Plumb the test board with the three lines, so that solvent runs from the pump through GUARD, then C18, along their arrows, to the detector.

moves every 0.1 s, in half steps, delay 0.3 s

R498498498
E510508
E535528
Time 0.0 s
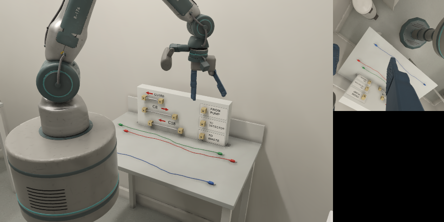C524 R530602492500600500400500507090e456480473

E568554
E594576
E603583
E589572
E559547
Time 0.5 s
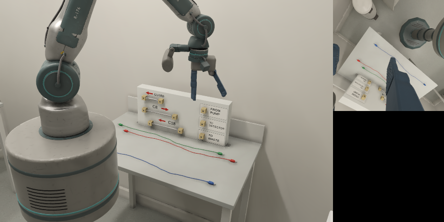C524 R531602492500600500400500507090e456480473

hold
hold
hold
hold
hold
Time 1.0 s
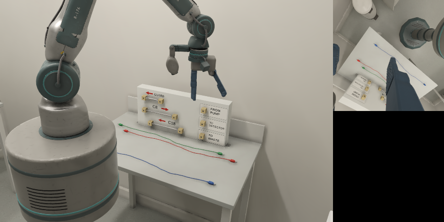C524 R531602492500600500400500507090e456480473

hold
B501501500
B509505500
B522513500
B536521499
B545526499
B548527499
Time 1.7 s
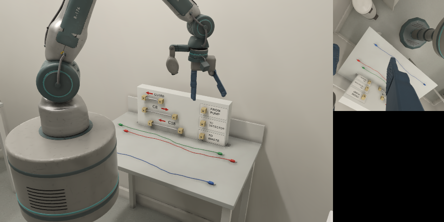C524 R530602493500600500400500507090e454480477

B544525499
B534519499
B519511500
hold
hold
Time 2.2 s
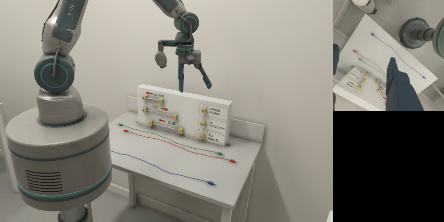C524 R519602517501600500400501507090e444480498

hold
hold
hold
hold
hold
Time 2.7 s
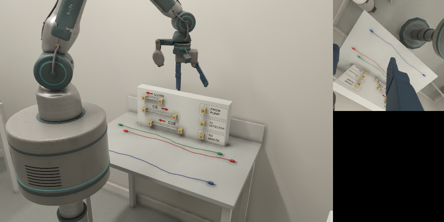C524 R518602518500600500400500507090e443480500

R500500498500502500460
R506510502500508502460
R517526507500518504460
R536554515501534506500
R553576521503548508460
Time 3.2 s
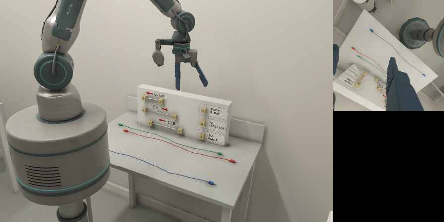C524 R518602519500600500400500508090e444481501

R565592528504556509466
R569596527505560509500
R569598530506562508500
R568598529507562508500
R568598531509562506500
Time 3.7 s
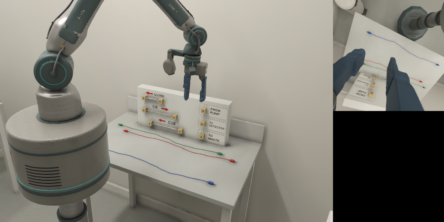C524 R530620524493600502410493543036e467494506

R570600532510564505500
R572600532510564504500
R573598532510564503500
R574598532512562503500
R574598531513562501500
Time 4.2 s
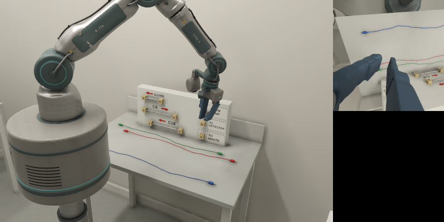C524 R547645532489599513446483582016e488518509

R574598530513562498500
R575598530513564497500
R575598532513564495500
R576596531512562496500
R568592530511554495500
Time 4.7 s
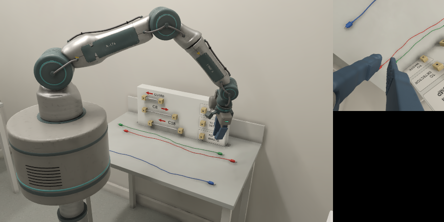C524 R566671540497596526496474596016e501545510

R557584526509546494500
R538562519506530494500
R521538515502516495500
R510514507
hold
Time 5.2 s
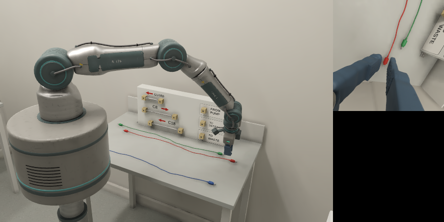C524 R583695547512594532539466586016e505572512

hold
R496496497
hold
R498504501502500499500
R504516507
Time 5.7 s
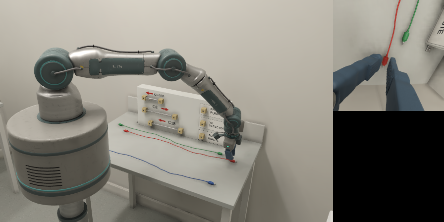C524 R585699549515594532542465584016e505575513

R504530512502502499500
R504534513
R504528512
R504520507
R500514504500502500500
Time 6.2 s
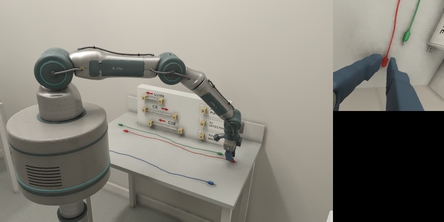C524 R586703551515593533542464583016e504582514

R497512504
R499508503
R498510501
R498512501502500499493
hold
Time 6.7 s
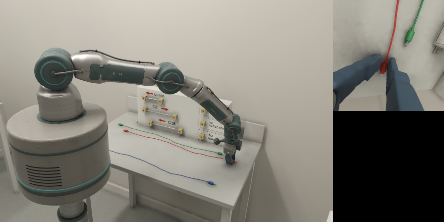C524 R587708552516593532543464583016e503589514

hold
hold
hold
R496508502502498499497
hold
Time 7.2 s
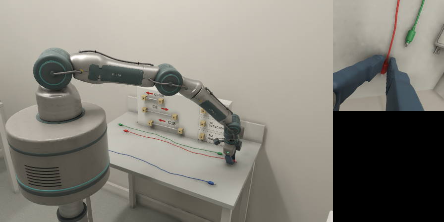C524 R587708552516593532544464583011e503590514

hold
hold
R497494499
R494480501501498502495
R481464507501490502500
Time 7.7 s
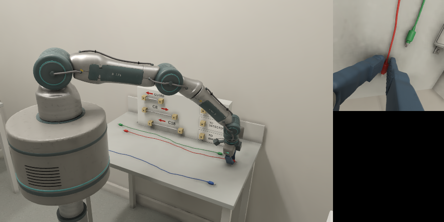C524 R587708552517593533543463583011e503590514

R463456515498480501500
R434464530497464499500
R412478545498452501500
R396486554498442501500
R389488557496436501500
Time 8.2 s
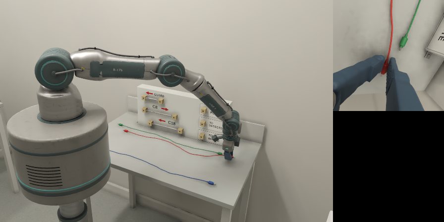C524 R581702556512593534531464588010e504578516

R387490557498434500500
R388492558498434502500
R389492557498434502500
R389492558498434500500
R389492559498434499500
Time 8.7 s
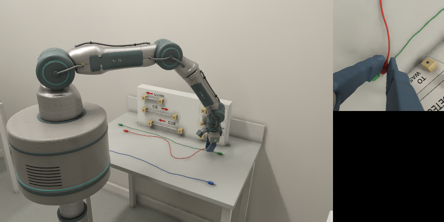C524 R554700570494594533482467593010e500567527

R390492558500436500500
R391494558500436500500
R396494557500438500500
R416498559499448499500
R441500555500460500500
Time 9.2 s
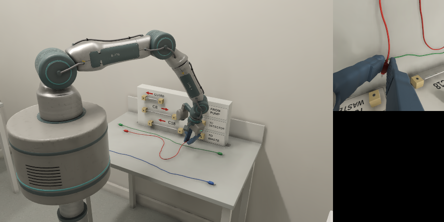C524 R527699585479595523434469569010e492561542

R471504542500476500500
R493502527
R502500512502498499500
R502498504
hold
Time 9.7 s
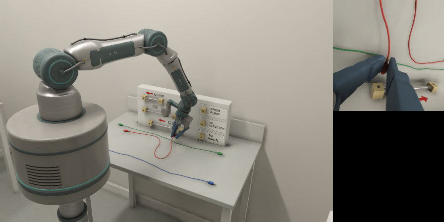C524 R515700598473595515416470546010e485563552

R497496499500500500500
hold
hold
R507498510
R513498520
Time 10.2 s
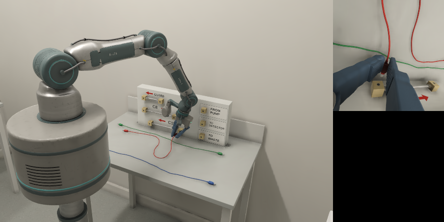C524 R515700599474595515416469545010e485564553

R513498525
R510498522
R508498519
R507496517
R506494511
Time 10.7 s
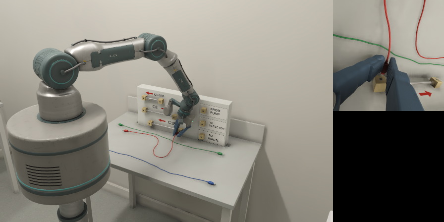C524 R518701603473595515416469545010e485568554

hold
hold
R501498502502500499511
R497498499504500498500
R496502500509502495500
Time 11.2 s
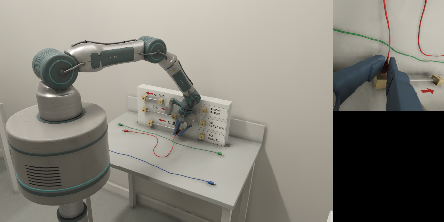C524 R519701604473595515417469546010e485570554

R491504500514504492500
R491504500518506490500
R494504501517506490500
R499504498
R501502497
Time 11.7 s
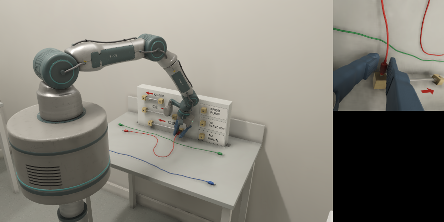C524 R518702605477595523416469545021e485566553

hold
hold
R499496498502500499479
hold
hold
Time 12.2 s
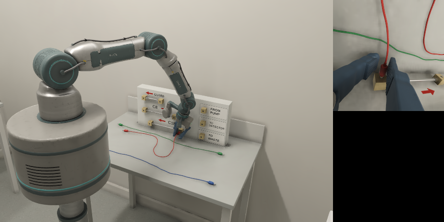C524 R518703605480594527416469545021e485565553

hold
hold
R500496504498500501500
R504496511497498502500
R506496515
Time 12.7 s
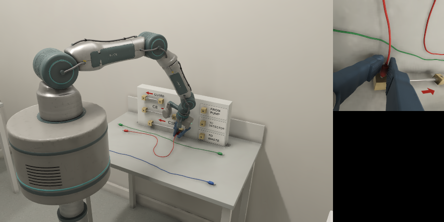C524 R519703605481594528416469545011e486565552

R507496516
R507496517
hold
R502496503
R496496493
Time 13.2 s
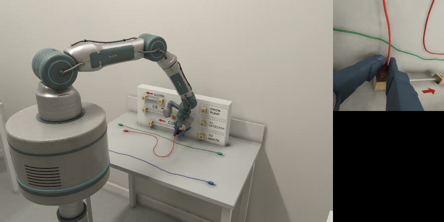C524 R519703606479594526416469545011e485568553

R495496491
hold
hold
R498494497
hold
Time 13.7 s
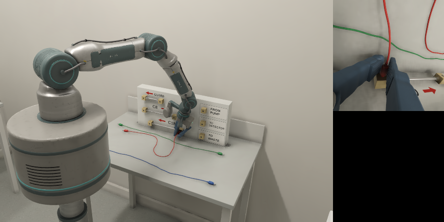C524 R519703607480594526416469545011e485567553

hold
hold
R498496497
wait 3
R498496497500500500513
hold
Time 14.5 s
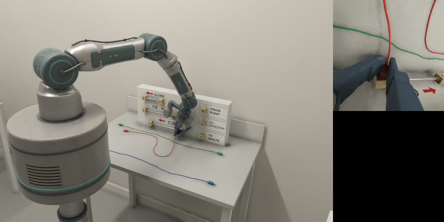C524 R519703607479594526416469544011e485567553

hold
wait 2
R496496493
R492494486
R487484473
R484468461
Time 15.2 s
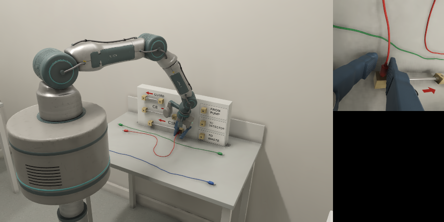C524 R519703606479594526416469544024e485567553

R475454457499496498500
R461448460496488498511
R437456479495474496500
R413470499493460495500
R392484516492450493500
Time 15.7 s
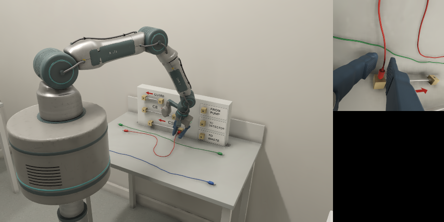C524 R515697599480594526415470543024e485554550

R383490526493446492500
R381494529493444491500
R382494535494442491500
R385496541495442490500
R385496545496444492500
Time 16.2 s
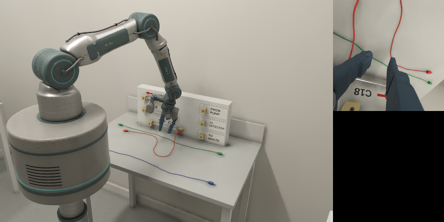C524 R492691601478597512403477510035e472544562

R388496550497444492500
R394496557497444493500
R401496568498444493500
R408500576498446495500
R413500586500446496500
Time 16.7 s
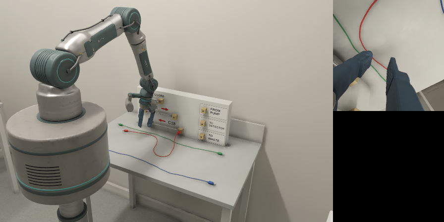C524 R464691613484599499409485463035e450543576

R419502589501446496500
R428506583501450496500
R439516566502460496500
R457522542503472498500
R478522520502486499500
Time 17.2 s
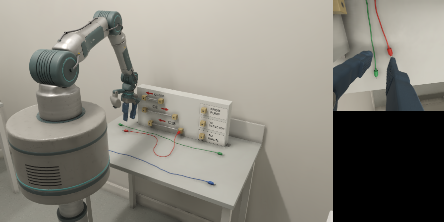C524 R442692634492599491435488425035e430551586

R492514505502496499500
hold
hold
R501498497
hold
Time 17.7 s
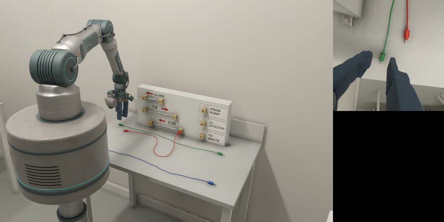C524 R434697642495599491449490414035e425558589

hold
hold
R498494497
hold
hold
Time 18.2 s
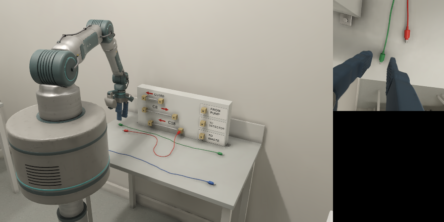C524 R434697642495599491449490415035e425558589

hold
R499512498500498500500
R498528497501496502500
R497544495501494502500
R497548495500494500500
R493540488500492500500
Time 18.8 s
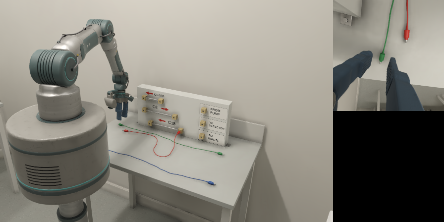C524 R434698642495599491450490414035e425560589

R490526478500488500500
R487510459500474500500
R485502443500464500500
R485496432500460500500
R487492434500466500500
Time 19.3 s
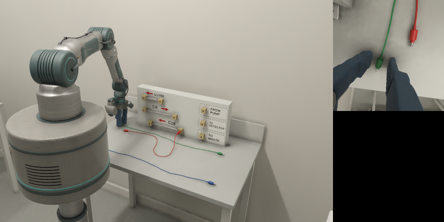C524 R433708640495599490455489411035e425566590

R493478454498476501500
R498466482494486501481
R506458523480494504500
R515460552466498503500
R518466562462500504500
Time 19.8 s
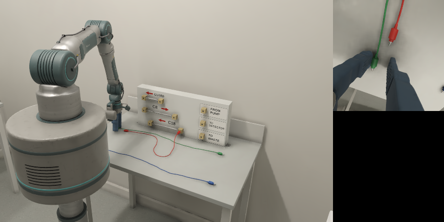C524 R430706625498599489484489402035e423556589

R513476549470500504500
R506486525482500503500
hold
hold
hold
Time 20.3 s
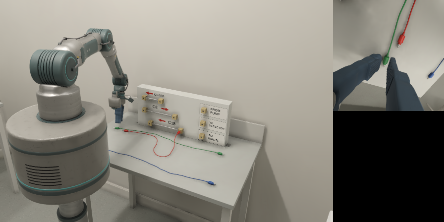C524 R433698637495594466486465407016e424573591

hold
R500512488502502500500
R499528478502504500500
R497538470
R498536472502504498500
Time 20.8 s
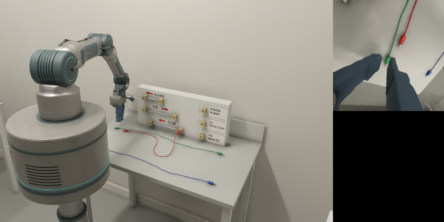C524 R433698637495593464486464408016e424573591

R498528478
R498518486
R499512492
R499510494
R499510496
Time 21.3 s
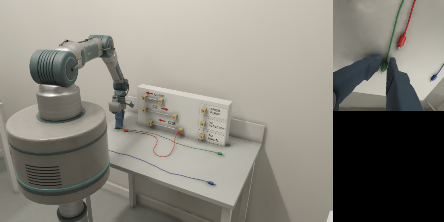C524 R433707631495594465483465408016e424576590

R499510494
R499510494498500500493
hold
R499510492
hold
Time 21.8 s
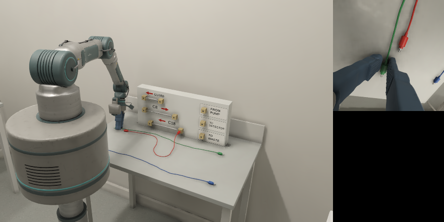C524 R433708631495594466483466407015e424577590

hold
hold
R499508492500500498497
hold
hold
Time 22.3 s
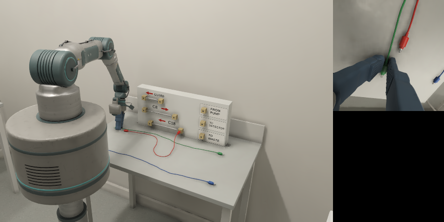C524 R433709631494594465483465408011e424578590

R499496494
R499482496500500500495
R502468498500506500500
R505460495502516500500
R510468490504530499500
R515478484508544498500
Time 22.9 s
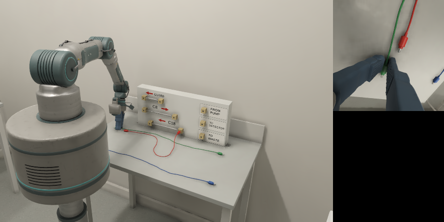C524 R433707631494594466483465408010e425574590

R518488482510556497500
R521492481509562496500
R524496481509562495500
R529496483508562494500
R535496486508562494500
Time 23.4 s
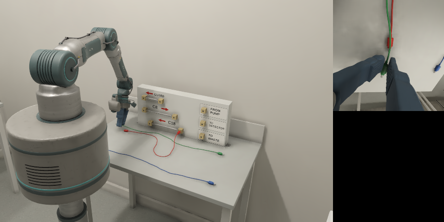C524 R437702628485596474452470417010e432563588

R539494488507562493500
R544496489507562491500
R547496489506564490500
R548496487505564489500
R551494486503562491500
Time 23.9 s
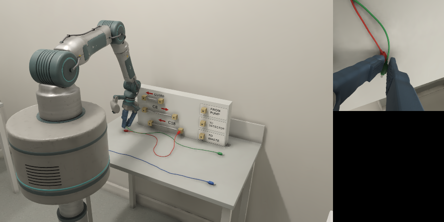C524 R445701625481598491414479453010e441556584

R551494482503562488500
R552494481501562488500
R552494482500560488500
R551494484499558488500
R546498494498548490500
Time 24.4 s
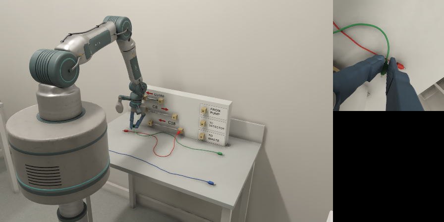C524 R458701622488599503401488506010e448551580

R540500506499536492500
R530504514500520494500
R516502514498510496500
R506500511
hold
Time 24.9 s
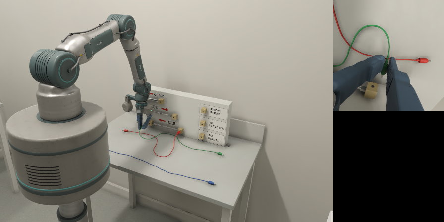C524 R470701620497600505410495543010e451551578

hold
hold
hold
hold
R496498497
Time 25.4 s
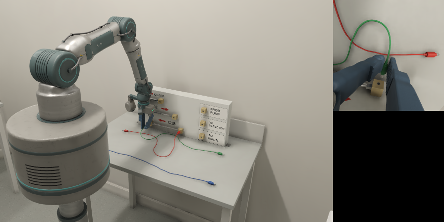C524 R472701623499600505412497547010e451553579

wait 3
R506496506
R512494514
R512494518
R510496519
R508498519502500499500
